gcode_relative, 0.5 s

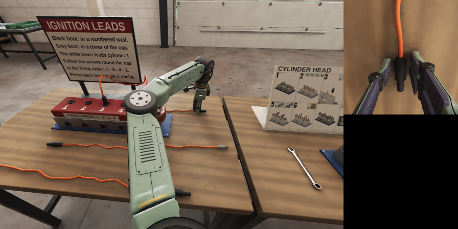R 859 -64 19, 0 0 -100, 100 3 0, 31. Base. Camera 240 9 501, 76 8 -65, 11 -99 0

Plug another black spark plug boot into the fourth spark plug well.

G91 G1 X0.0 Y0.0 Z0.0 A0.0 B0.0 C0.0 S0.0
